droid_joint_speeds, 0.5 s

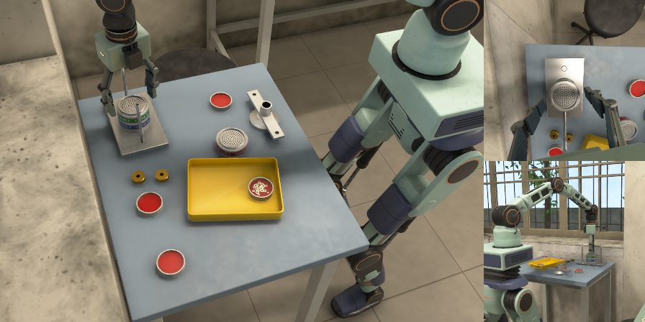R joints 13 59 -5 61 4 60 54, 654 -172 90, 0 -1 -100, -95 -32 0, 92. Torso joints 404. Base. Camera 733 699 929, -24 -58 -78, -95 32 5

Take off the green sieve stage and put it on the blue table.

[0.00, 0.04, 0.00, 0.00, 0.00, -0.04, 0.00, 0.33, 0.000, 0.000, 0.000, 0.000]
